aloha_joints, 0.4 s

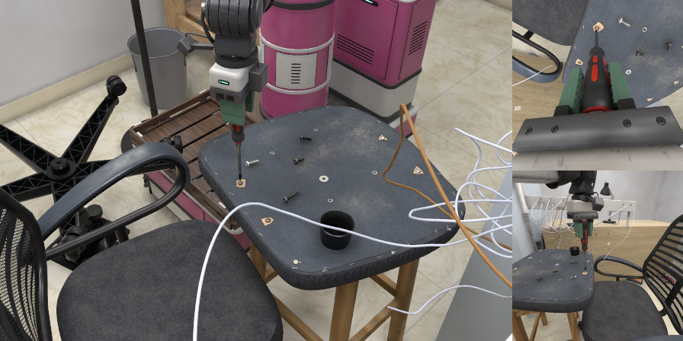R joints -37 98 112 112 0 -98 101, 547 454 838, 0 0 -100, -90 -44 0, 30. Camera 1015 1031 1399, -48 -55 -69, -75 67 -1
[-0.641, 1.705, 0.112, 0.112, -0.001, -1.704, 1.757, 0.32]

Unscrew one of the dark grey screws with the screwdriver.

[-0.642, 1.705, 0.113, 0.112, 0.000, -1.708, 2.717, 0.00]
